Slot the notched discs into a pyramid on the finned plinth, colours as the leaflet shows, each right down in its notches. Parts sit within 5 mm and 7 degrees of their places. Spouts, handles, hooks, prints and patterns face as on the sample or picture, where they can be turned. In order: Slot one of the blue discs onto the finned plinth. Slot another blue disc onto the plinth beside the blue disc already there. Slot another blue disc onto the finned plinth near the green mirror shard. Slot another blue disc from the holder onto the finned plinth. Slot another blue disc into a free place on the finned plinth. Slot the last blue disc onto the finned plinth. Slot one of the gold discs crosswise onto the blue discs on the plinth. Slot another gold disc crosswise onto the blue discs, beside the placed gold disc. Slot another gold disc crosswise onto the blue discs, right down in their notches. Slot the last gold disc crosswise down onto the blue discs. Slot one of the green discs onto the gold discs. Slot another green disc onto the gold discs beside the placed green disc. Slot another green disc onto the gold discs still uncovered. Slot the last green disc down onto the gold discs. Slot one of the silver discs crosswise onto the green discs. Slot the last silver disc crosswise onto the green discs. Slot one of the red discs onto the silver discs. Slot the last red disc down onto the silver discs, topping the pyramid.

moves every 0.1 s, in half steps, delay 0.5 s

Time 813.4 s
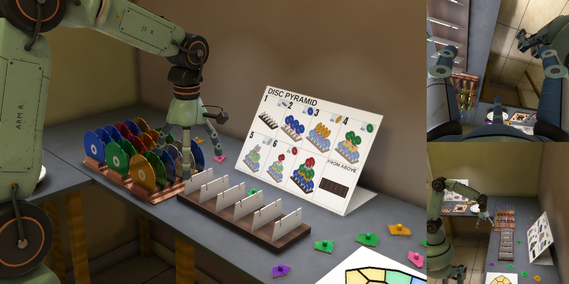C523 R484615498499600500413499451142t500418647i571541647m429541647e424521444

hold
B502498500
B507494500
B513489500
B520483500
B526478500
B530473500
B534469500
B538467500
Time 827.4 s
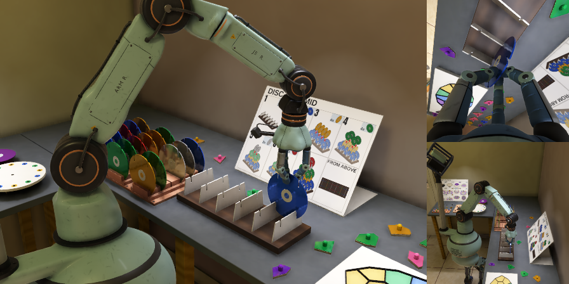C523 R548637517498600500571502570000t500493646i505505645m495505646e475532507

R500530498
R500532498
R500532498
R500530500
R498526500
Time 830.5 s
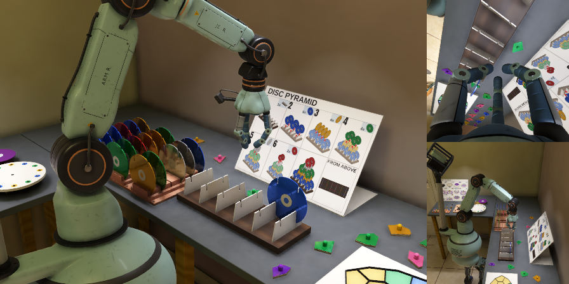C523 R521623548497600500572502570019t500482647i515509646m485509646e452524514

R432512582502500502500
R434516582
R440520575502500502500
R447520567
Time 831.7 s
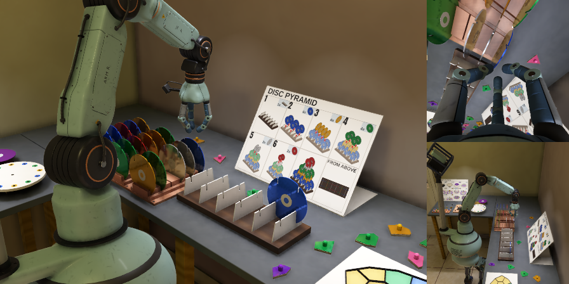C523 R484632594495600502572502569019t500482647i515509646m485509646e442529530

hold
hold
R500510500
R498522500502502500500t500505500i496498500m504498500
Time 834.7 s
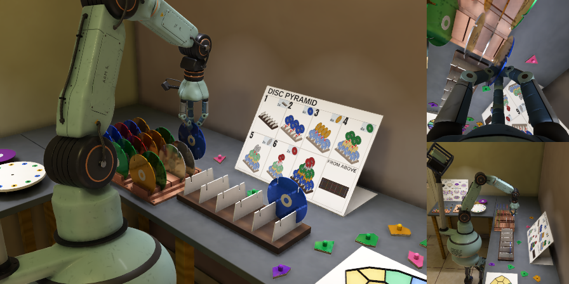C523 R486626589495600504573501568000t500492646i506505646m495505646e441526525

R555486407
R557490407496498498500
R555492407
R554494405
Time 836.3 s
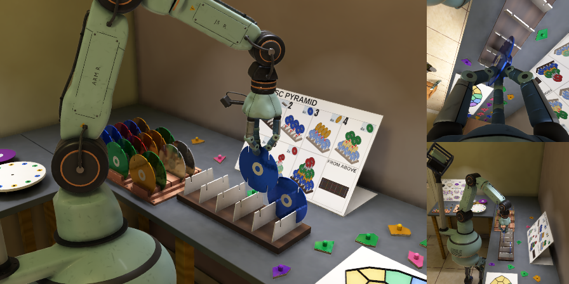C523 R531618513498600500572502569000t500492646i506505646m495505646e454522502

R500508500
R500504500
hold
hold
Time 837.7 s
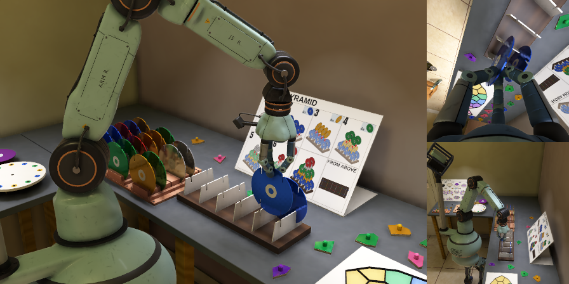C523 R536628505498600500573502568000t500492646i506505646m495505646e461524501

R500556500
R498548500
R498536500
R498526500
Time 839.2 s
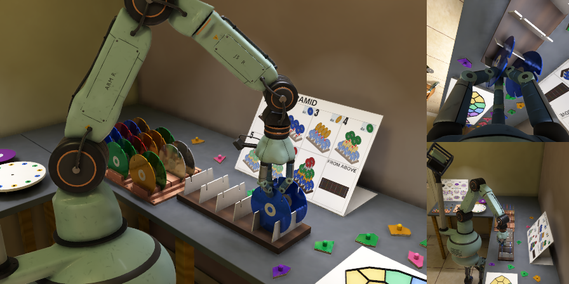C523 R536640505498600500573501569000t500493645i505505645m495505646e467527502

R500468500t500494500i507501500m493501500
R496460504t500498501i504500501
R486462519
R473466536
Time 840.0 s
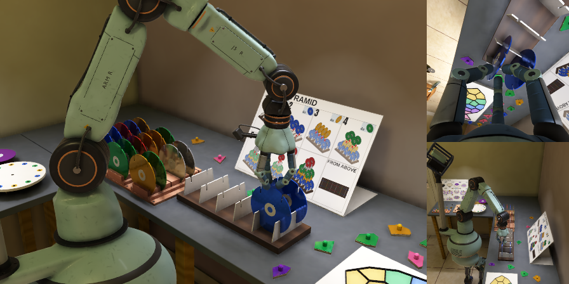C523 R535632506497600501573501569019t500482647i515509647m485509646e462524502

R431490588
R431492590
R431494588
R431494588502500500500
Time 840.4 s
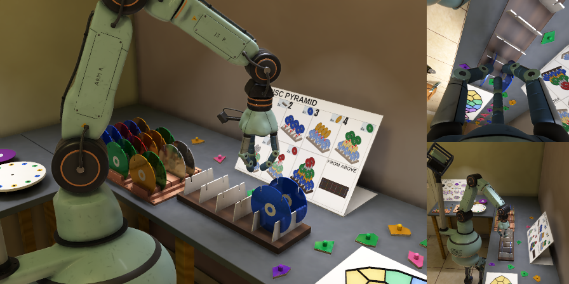C523 R521626523498600500573502569019t500482647i515509647m485509646e450521505

R431496588
R431498588
R431500590
R431502590
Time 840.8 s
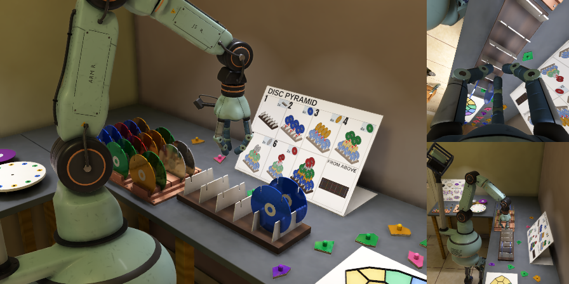C523 R508624540498600500573502569019t500482647i515509647m485509646e440520508

R431502590
R431504590
R431504590500500500500
R431504590
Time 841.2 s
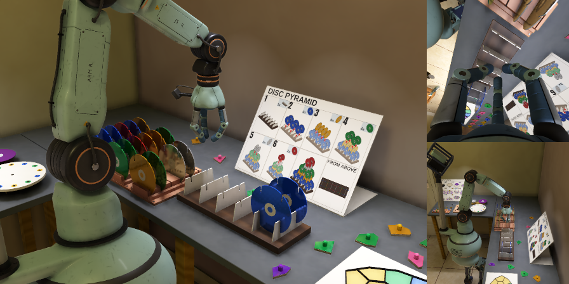C523 R492623559498600500573502569019t500482647i515509647m485509646e434520510

R429506590
R429506590
R431508588
R431508590
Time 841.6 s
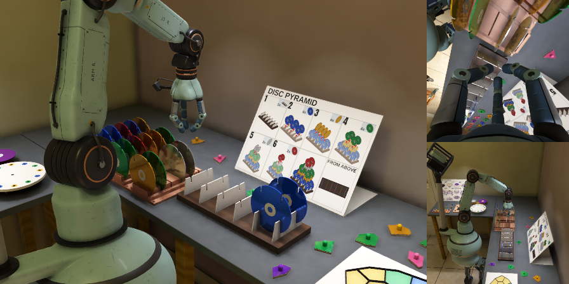C523 R477624578498600499573502569019t500482647i515509647m485509646e433522516

R431510590502500500500
R431512590
R431512588
R433514588
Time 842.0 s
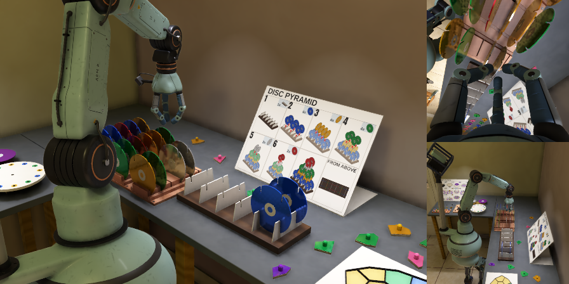C523 R461625597499600498573502569019t500482647i515509647m485509646e432526526

R436516581
R442518575
R451520564
R464520547
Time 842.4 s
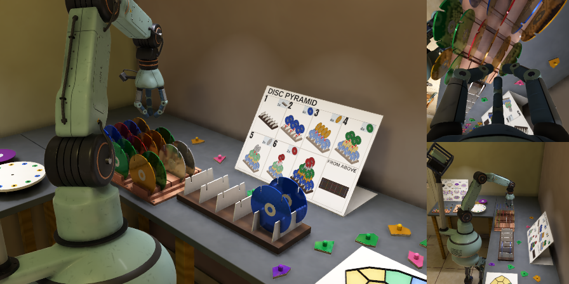C523 R446627617499600498573502569019t500482647i515509647m485509646e429533539

R476520530
R487520517
R495516506
R500510502
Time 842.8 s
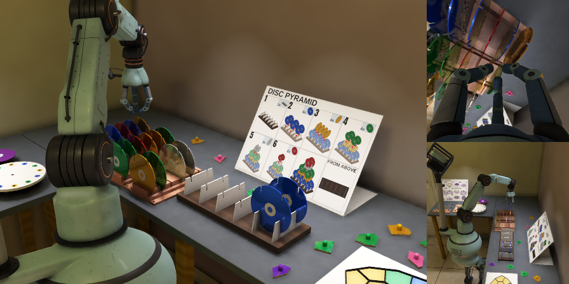C523 R432631634499600498573502569019t500482647i515509647m485509646e426543551

hold
hold
hold
R502502496502500502500
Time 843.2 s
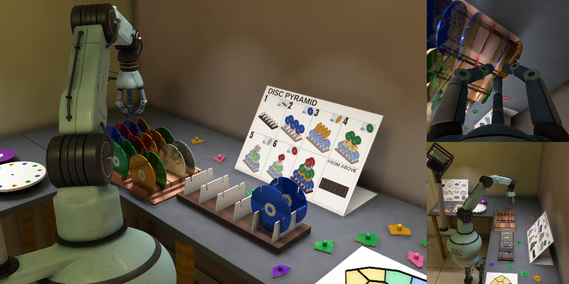C523 R430635637499600499573502569019t500482647i515509647m485509646e425547555

R503504492506500505500
R503508490506500505500
R503514492504502506500
R502522496
R502528498t500506500i495497500m503498501
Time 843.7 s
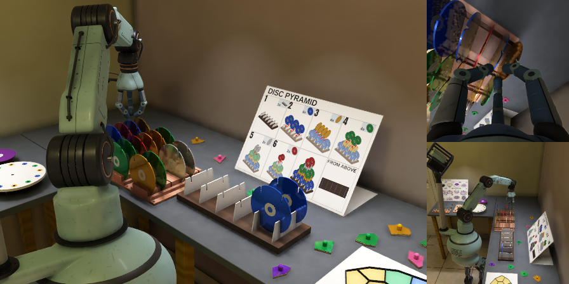C523 R430636637498600499573502569019t500482647i515509647m485509646e426547555

R500528500
R498526500t500506500i495497500m504498500
R500518500t500506500i495497500m505497500
R500510500t500506500i495497500m505497500
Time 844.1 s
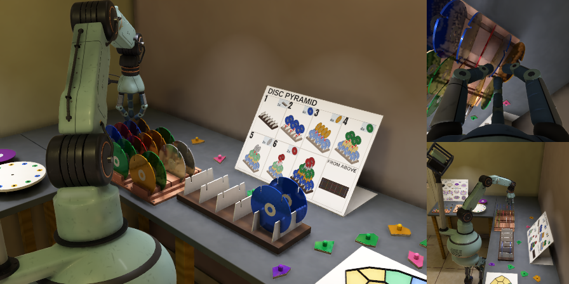C523 R431639635494600503573502568019t500482647i515509647m485509646e426545553

Rt500501500i499499500m505497500
R500502500i500499499m506496499
Rm506496499
Rt500512494i488492493m510493493
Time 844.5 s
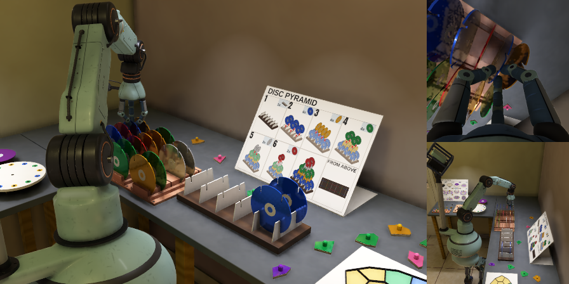C523 R430644635494600503573502568009t500489647i510506647m488507647e427547554

Rt500520489i478487485m519488484
Rt500526484i472483477m526484476
Rt500524485i474484479m525484478
hold
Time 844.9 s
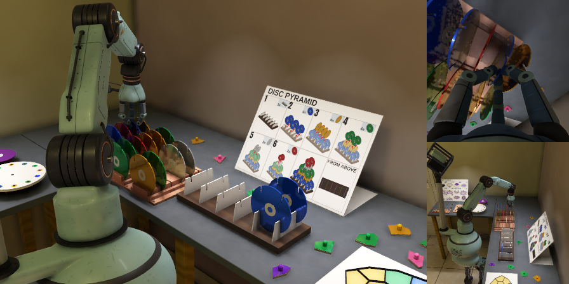C523 R430644635494600503573502568004t500489648i509506647m492505648e427547554

Ri474484479
R500492500
R500482500
R500466500
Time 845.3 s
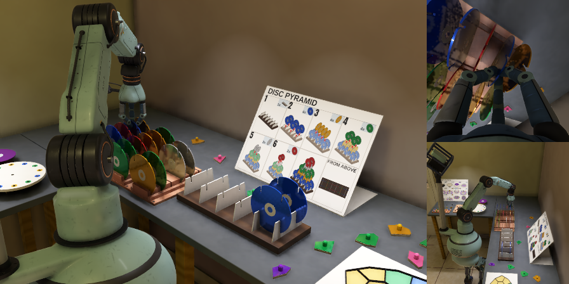C523 R431645635494600503573502568000t500492647i505505646m495505646e427547554

R500450500
R502434498
R506420496
R515414485
R528414472
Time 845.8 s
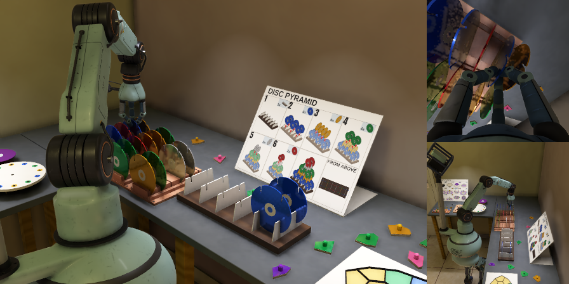C523 R430640636494600503573502568000t500492647i505505646m495505646e426545553

R544424454498500498500
R557436441
R567448432
R570462428
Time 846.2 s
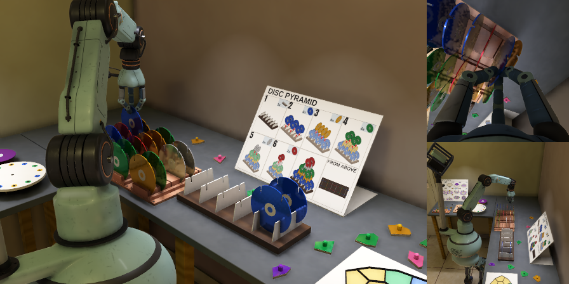C523 R431626635494600503573502568000t500492647i505505646m495505646e427540548

R572472426498498498500
R574480426
R576488425496500498500
R578492423
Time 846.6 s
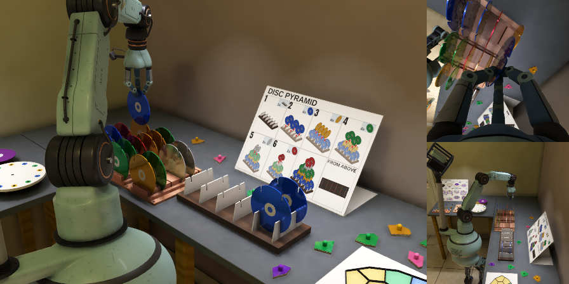C523 R442611624495600503573502568000t500492647i505505646m495505646e429531536

R576498424
R576500422498500498500
R576504422
R576508424
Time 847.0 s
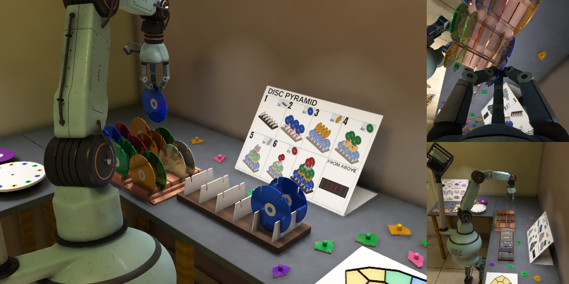C523 R460605606495600502573502569000t500492647i505505646m495505646e432525525

R576510424498500498500
R576514424
R576516424496500498500
R576518425
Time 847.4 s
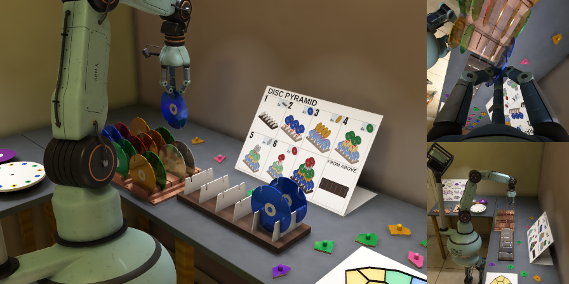C523 R475604591496600502573502569000t500492647i505505646m495505646e433522517

R576520425
R574522426498500496500
R572526426
R572528426
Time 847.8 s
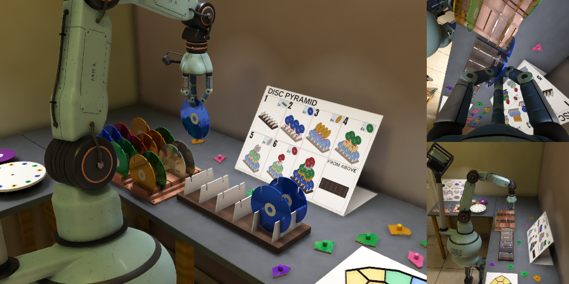C523 R491607574496600501573502569000t500492647i505505646m495505646e436521513

R569530432498498498500
R559530441
R546530454498500498500
R533530467
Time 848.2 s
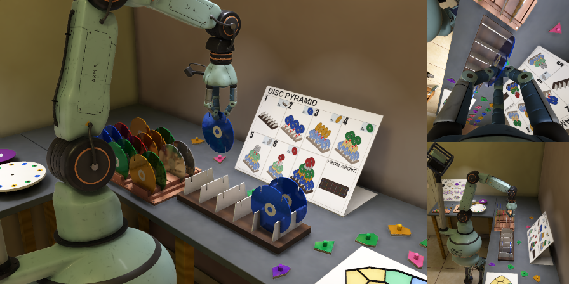C523 R510612556497600500573502569000t500492647i505505646m495505646e442521512

R519528482
R507524493
R502516498
R500510500
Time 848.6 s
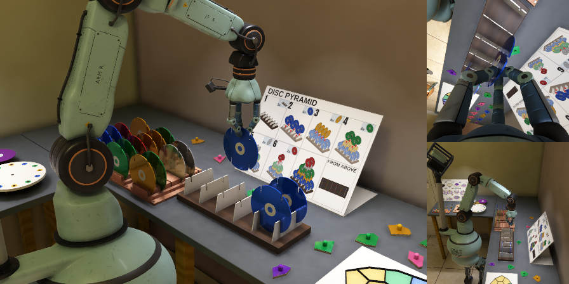C523 R523619542498600500572502569000t500492647i505505646m495505646e450523511

hold
hold
hold
hold
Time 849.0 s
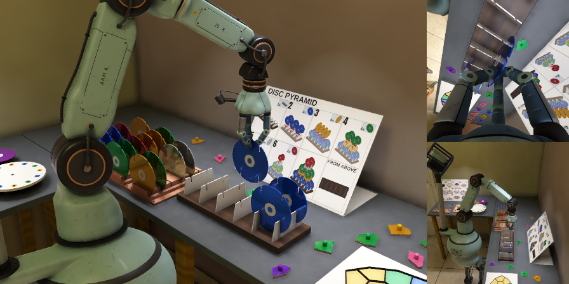C523 R525624540498600499572502569000t500492647i505505646m495505646e454524512

hold
R498508498500500502500
R498518498500500504500
R500528498
R500534500
R498534500
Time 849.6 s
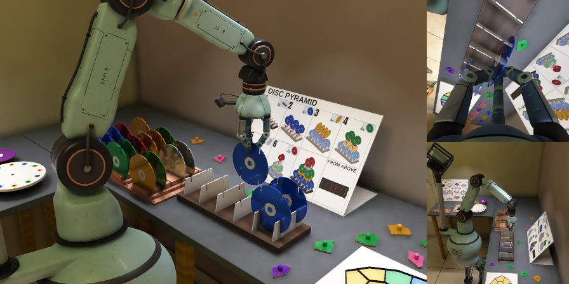C523 R525625540498600499572502569000t500492647i505505646m495505646e454524512

R498534500
R500544500
R500558500500500502500m524484479
R500556500
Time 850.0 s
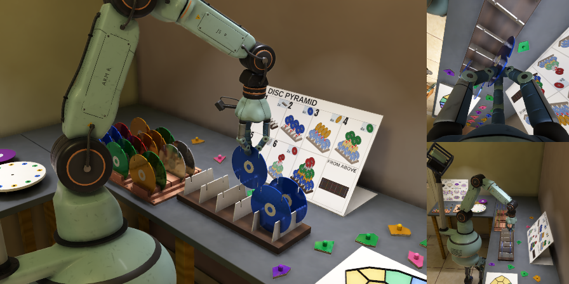C523 R525629540496600499572503569000t500492647i505505646m495505646e456525513

R498548500
R498534500
R498526500
R500524500
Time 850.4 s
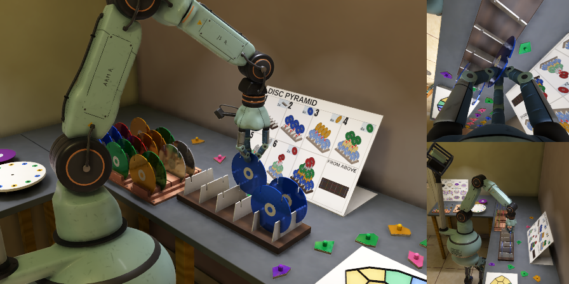C523 R525636540497600500572503569000t500493646i505505646m495505646e459527514

R500524500
hold
hold
hold
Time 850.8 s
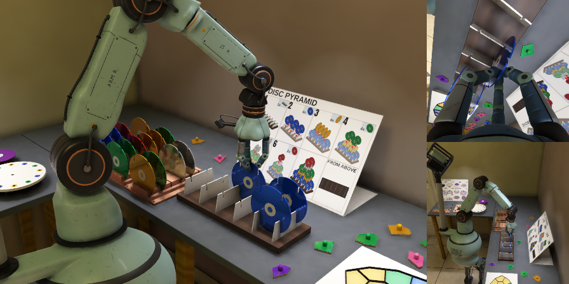C523 R525640540497600500572503569000t500493646i505505646m495505646e461528515

R498514500t500512494i486491491m513491491
R498508500t500501500i499500500m501500500
R500504500t500498500i502501500m498501500
R500500500t500496500i504501500m497501500
R500492500t500491499i507503499m494502499
R500480500t500491500i507502500m494502500
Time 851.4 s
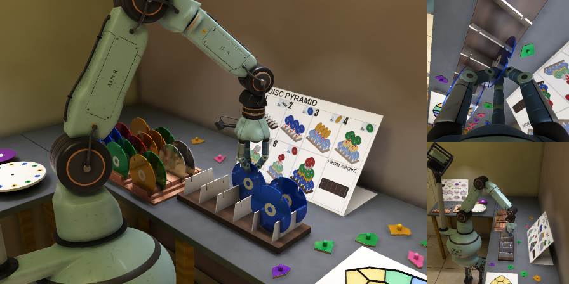C523 R525640540497600500572503569000t500493646i505506646m495505646e461528515

R498466500i507502500m494502500
R496452502t500498501i504500501m496501501
R487446511
R474446522
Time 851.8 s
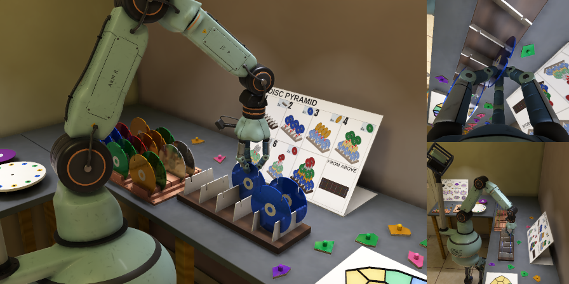C523 R525640540496600500572503569005t500489646i507507646m492507646e460528515

R451450538
R434456552
R421466561500502500500
R417478563
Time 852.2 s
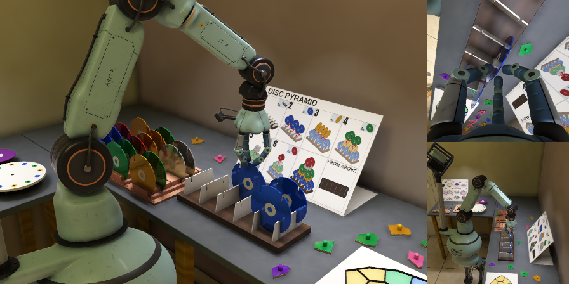C523 R524630541496600500572503569019t500482647i515509646m485509646e455525513

R415484565500500500500
R413490567
R413496567500500500500
R413498567
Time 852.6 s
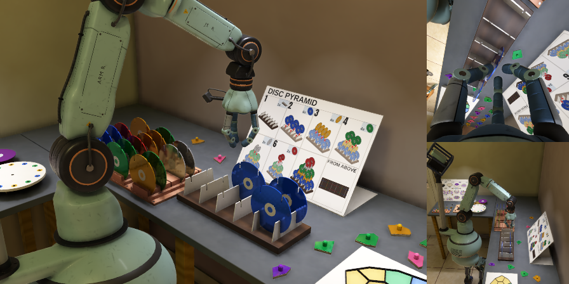C523 R513621549497600499572503569019t500482647i515509647m485509647e444522512

R413500569
R415504569500500500500
R415506567
R413508567
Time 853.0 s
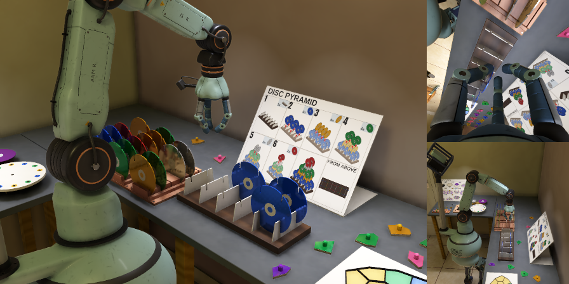C523 R491618565498600498573503568019t500482647i515509647m485509647e435520512

R413510569502500500500
R415512567
R413514567
R413516567
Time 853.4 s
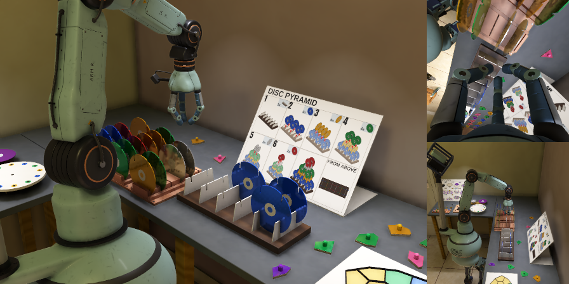C523 R473619580499600498573503568019t500482647i515509647m485509647e430521514

R413518569500500500500
R415518567
R417520567
R417524565
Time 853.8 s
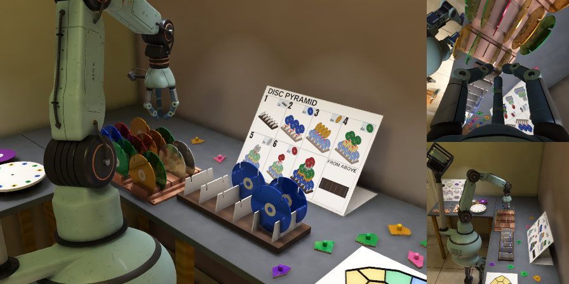C523 R456621592499600498573502568019t500482647i515509647m485509647e428523521

R421526561
R430526556502500500500
R443526545
R457526534
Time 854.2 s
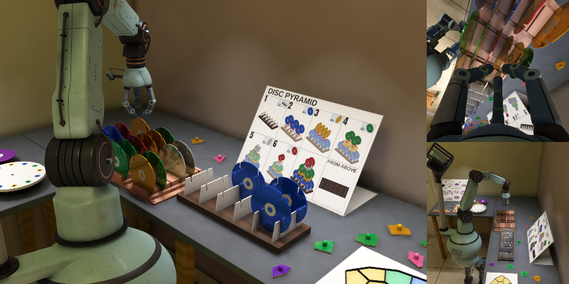C523 R435625609500600497573502568019t500482647i515509647m485509647e425528531

R474524520
R487522511
R496516504500500500500
R500510500
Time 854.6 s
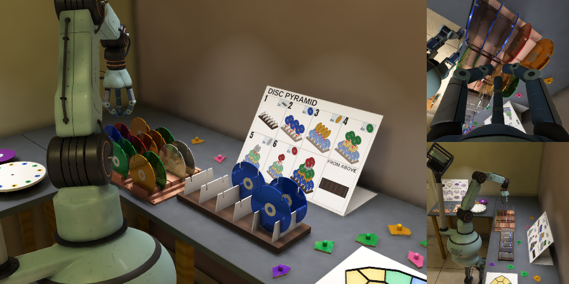C523 R421630620501600497573502568019t500482647i515509647m485509647e420535542

R500504500
hold
hold
R502510500
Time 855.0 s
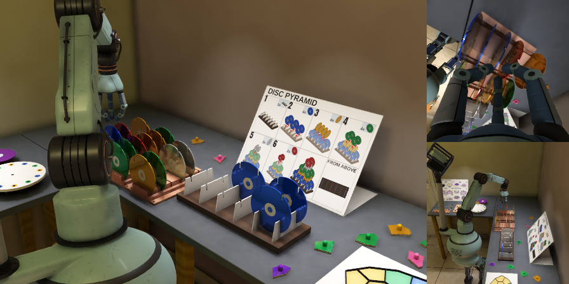C523 R415635624501600497573501568019t500482647i515509647m485509647e419539545

R502522498500500502500t500506500i496497500m504497500
R500532498
R500536500t500506500i496497500m504497500
R500532502t500506500i495497500m505497500
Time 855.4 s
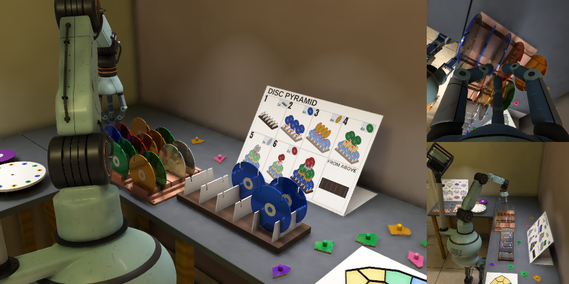C523 R415635624501600497573501568019t500482647i515509647m485509647e419539546

R500522500t500506500i495498500m505497500
R500510500t500501500i499500500m505497500
Rt500500499m505496499
Rt500507496i494495496m506496496
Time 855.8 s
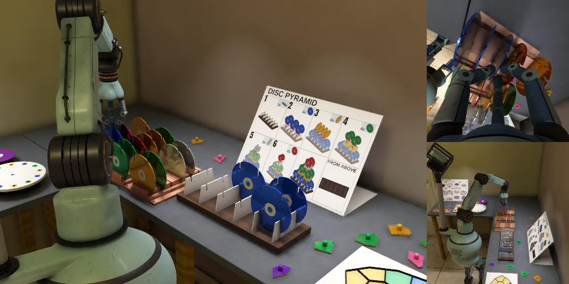C523 R416643623500600497573502568009t500488647i511506647m489506647e419540547

R500502500t500517491i483489489m515490489
Rt500524486i475485481m523486481
Rt500524485i475484479m524484479
Ri476484480m524483479
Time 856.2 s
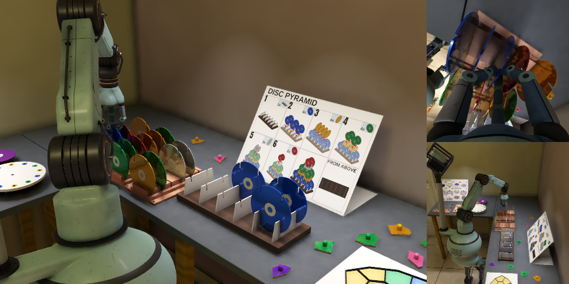C523 R416644624500600497573502568004t500489648i509506647m493505648e419541548

hold
R500498500
R500492500
R500482500
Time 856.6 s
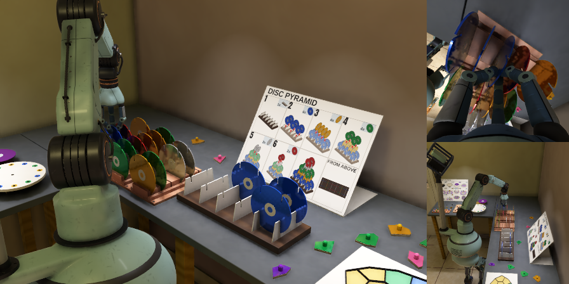C523 R416645624500600497573502568000t500492646i505505645m495505646e419541549

R502466500
R502450500
R502432498
R506418496i477483480m523482479
R517414483
R530414469
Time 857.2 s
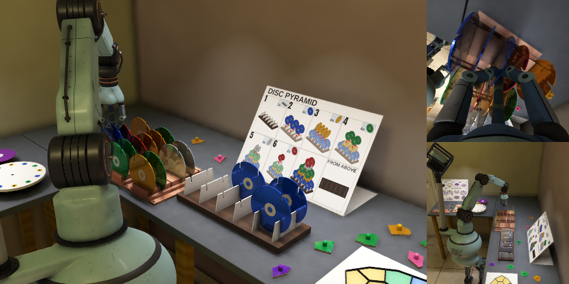C523 R416642623500600497573502568000t500492646i505505645m495505646e419540547

R544426454
R560434443
R569448434
R572462430
